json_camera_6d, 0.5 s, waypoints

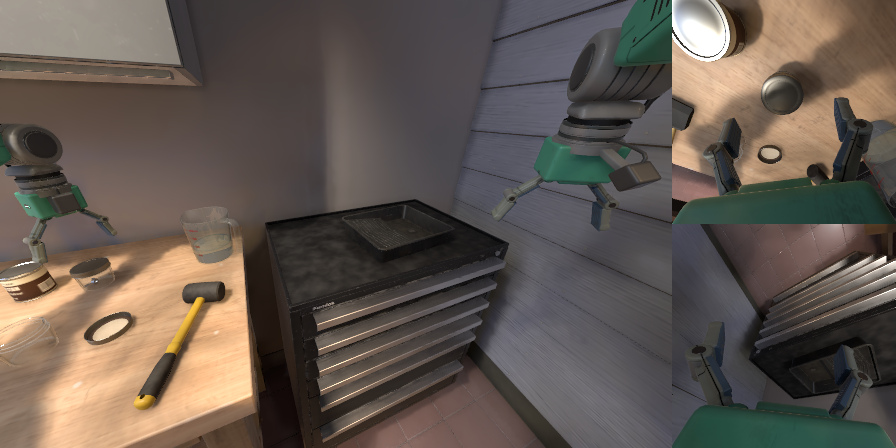R 348 -2 378, 9 82 56, -94 -11 32, 116. L -578 49 509, 0 90 44, 33 -41 85, 104. Base. Head 0 26. Camera 1258, 0 -90 -44
{"right": {"position": [0.348, -0.002, 0.378], "rotation": [-0.329, 0.560, -0.760, -0.940, -0.114, 0.323], "gripper": 0.116}, "left": {"position": [-0.578, 0.049, 0.509], "rotation": [-0.944, -0.146, 0.295, 0.329, -0.415, 0.849], "gripper": 0.104}, "base": [0.000, 0.000, 0.000], "head": [0.001, 0.451]}

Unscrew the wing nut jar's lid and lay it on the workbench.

{"right": {"position": [0.348, -0.002, 0.377], "rotation": [-0.326, 0.556, -0.765, -0.941, -0.110, 0.320], "gripper": 0.116}, "left": {"position": [-0.581, 0.061, 0.514], "rotation": [-0.945, -0.149, 0.292, 0.328, -0.416, 0.848], "gripper": 0.100}, "base": [0.000, -0.001, 0.000], "head": [0.001, 0.451]}
